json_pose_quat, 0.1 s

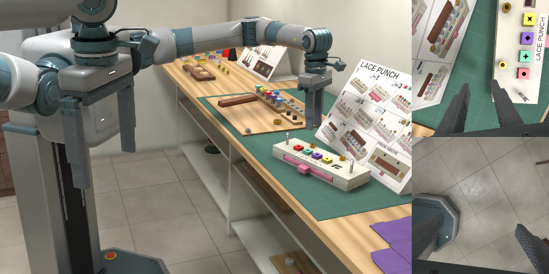R 400 -451 1072, 0 0 -100, 0 -100 0, 128. L 650 311 897, 6 -2 -100, -37 -93 0, 38. Base. Camera 775 -987 1382, -32 86 -39, 94 35 0
{"right": {"position": [0.400, -0.451, 1.072], "rotation": [0.002, -1.000, 0.000, 0.001], "gripper": 0.128}, "left": {"position": [0.650, 0.311, 0.897], "rotation": [0.005, 0.981, -0.191, 0.032], "gripper": 0.038}, "base": [0.000, 0.000, 0.000]}

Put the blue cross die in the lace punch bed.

{"right": {"position": [0.400, -0.450, 1.072], "rotation": [0.001, -1.000, 0.000, 0.001]}, "left": {"position": [0.622, 0.375, 0.897], "rotation": [0.008, 0.989, -0.143, 0.045]}}
